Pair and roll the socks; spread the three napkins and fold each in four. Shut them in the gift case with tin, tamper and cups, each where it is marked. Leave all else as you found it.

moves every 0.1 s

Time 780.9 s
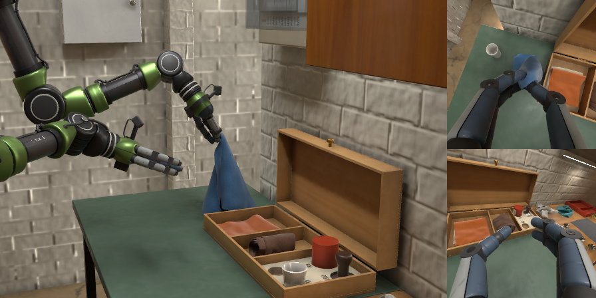C513 R473587574594529485494471404032t500475645i512524647m488524647e385558487 L495586656536585537556512418000t500504646i512498647m488496647e385558625

hold
hold
hold
hold
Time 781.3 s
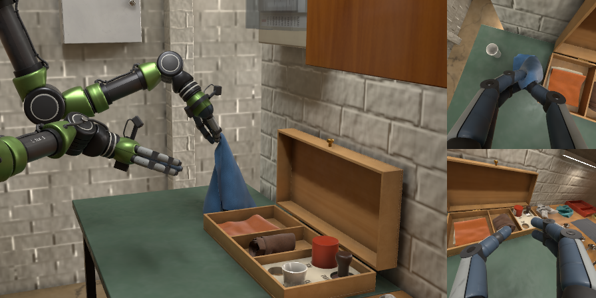C513 R473586574594529485494471404032t500475645i512524647m488524647e385558487 L495586656536585537556512418000t500504646i512498647m488496647e385558625

hold
hold
hold
hold
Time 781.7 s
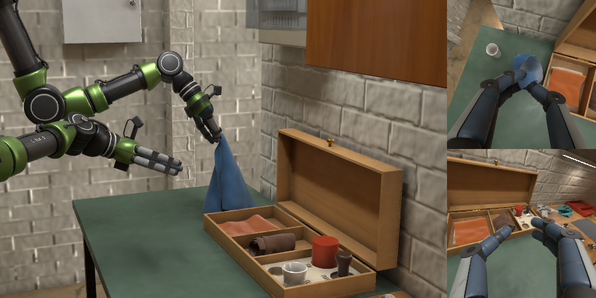C513 R473586574594529485494471404032t500475645i512524647m488524647e385558487 L495586656536585537556512418000t500504646i512498647m488496647e385558625

hold
hold
hold
hold
L497489497505506501500
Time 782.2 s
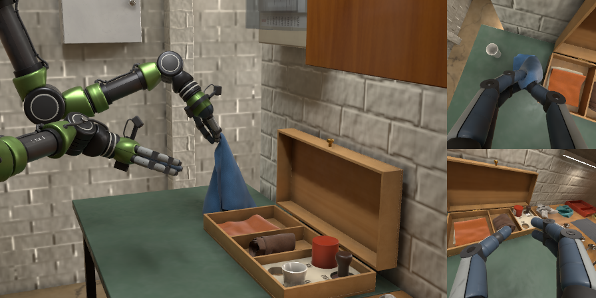C513 R473586574594529485494471404032t500475645i512524647m488524647e385558487 L495586656536585537556512418000t500504646i512498647m488496647e385558625

L494479495509512501500
L493471493512516501500
L492469493513517501500
L492468492514517500500
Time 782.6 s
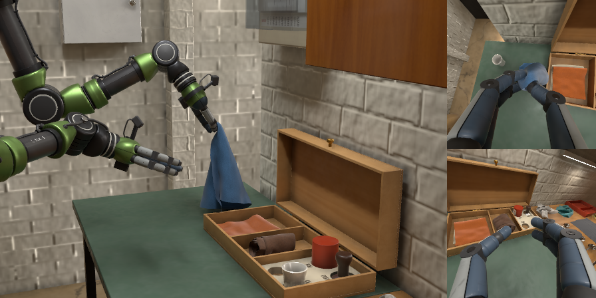C513 R473586574595529485494471404032t500475645i512524647m488524647e385558487 L494577654543580542540524412000t500504646i512498647m488496647e385558625

L492468491515516500500
L493468491516515500500
L493469490516515500500
L493470490517515500500
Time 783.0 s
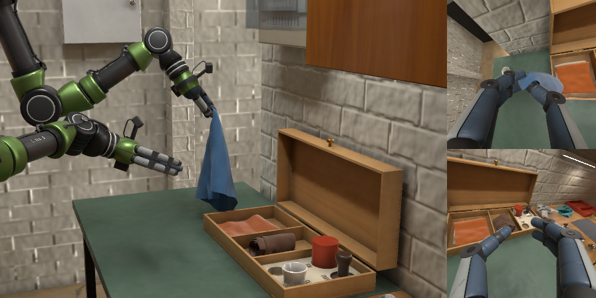C513 R473587574594529485494471404032t500475645i512524647m488524647e385558487 L492566651551572547524540412000t500504646i512498647m488496647e384558623

L493470489517514500500
L493471489518513501500
L494472488518513501500
L494473488518512501500
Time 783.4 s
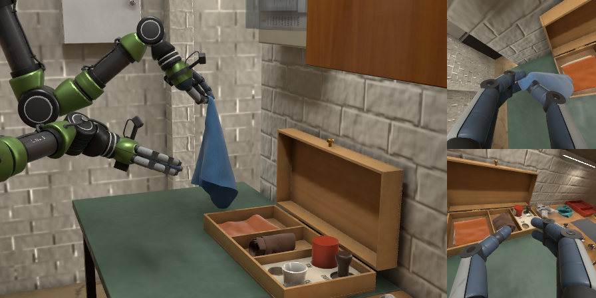C513 R473586574594529485494471404032t500475645i512524647m488524647e385558487 L490556647559562552510558419000t500504646i512499647m488496647e384558621

L494474487519511501500
L495475486519511501500
L495477484519510501500
L496478482520510502500
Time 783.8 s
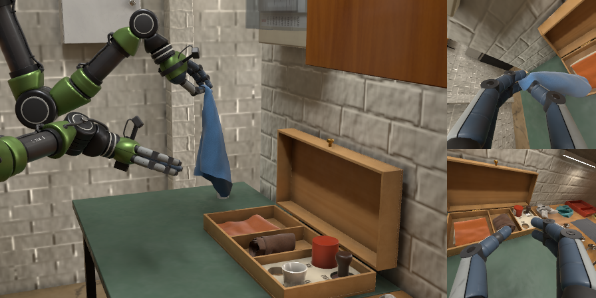C513 R473586574594529485494471404032t500475645i512524647m488524647e385558487 L489548642565550557500575434000t500504646i512499646m488497646e384559619

L497479480520509502500
L499480477520509503500
L500481474520508503500
L501482471520507503500
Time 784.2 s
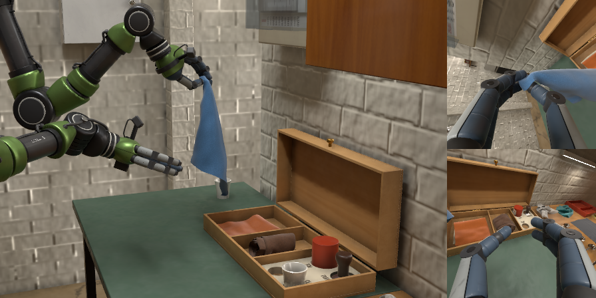C513 R473586574594529485494471404032t500475645i512524647m488524647e385558487 L489541635570539560491588453000t500504646i512500646m488497646e384558615

L502483469520506503500
L502485468519505502500
L503487468518504502500
L504490471515504502500
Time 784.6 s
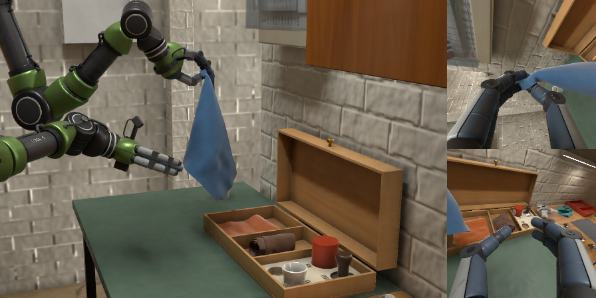C513 R473586574594529485494471404032t500475645i512524647m488524647e385558487 L490536624573527563487596474000t500504646i512500646m488497646e386558610

L504492475512503502500
L503495480509502502500
L501496485507501501500
L500498491
